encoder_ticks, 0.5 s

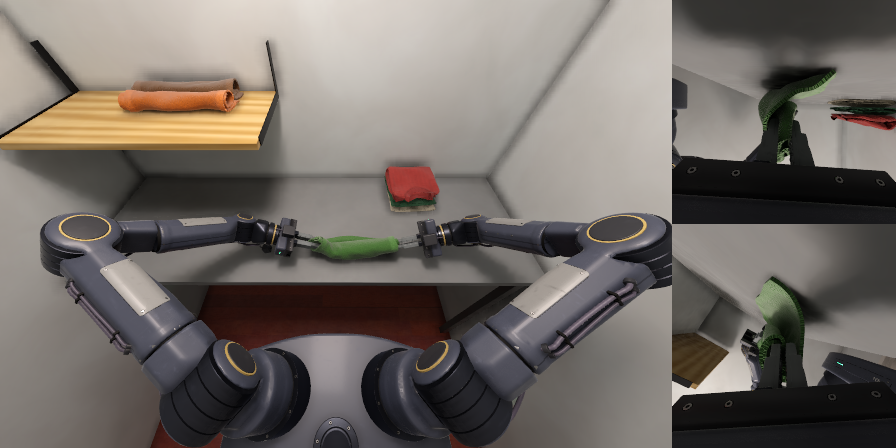R joints 47 46 25 97 28 66 7, 436 -197 863, 0 93 -37, -77 -23 -60, 5. L joints 43 54 40 106 24 43 53, 440 63 864, 0 -93 -36, 100 -2 6, 11. Torso joints 461. Base. Head 0 52. Camera 48 0 1468, 61 0 -79, 0 -100 0
2585,2569,2330,3153,2362,2802,2126,5,2539,2666,2505,3256,2317,2534,2656,11,461,0,0,2048,2048,2640

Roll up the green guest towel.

2567,2564,2302,3152,2383,2811,2226,0,2523,2655,2483,3257,2346,2542,2729,7,461,0,0,2048,2049,2639
